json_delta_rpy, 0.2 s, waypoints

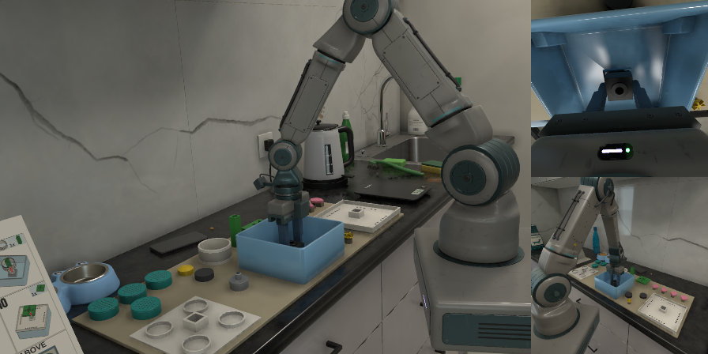R 450 -121 50, -1 0 -100, -42 -91 0, 43. Base. Camera 260 975 506, 21 -95 -25, -98 -20 -7

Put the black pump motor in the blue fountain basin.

{"arm": {"position": {"x": -0.6, "y": -0.1, "z": -3.9}, "grip": 0.30}, "base": {"forward": -0.1, "left": 0.0, "turn_left": 0.0}}
